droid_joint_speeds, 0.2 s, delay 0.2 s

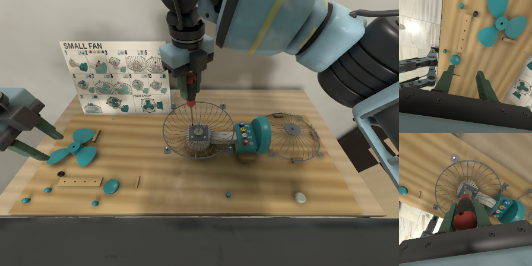R joints 127 5 -79 77 -86 102 -147, 521 26 264, 1 1 -100, 65 -76 0, 33. L joints 105 77 -57 130 100 -106 -37, 370 352 227, -1 0 -100, 100 -1 -1, 46. Torso joints 364. Base. Head 0 55. Camera 202 0 515, 58 0 -82, 0 -100 0

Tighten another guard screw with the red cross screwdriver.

[-0.01, 0.00, 0.00, 0.01, -0.01, -0.01, 0.00, 1.00, 0.00, 0.00, 0.00, 0.00, 0.00, 0.00, 0.00, 0.58, 0.000, 0.000, 0.000, 0.00, 0.00, 0.00]
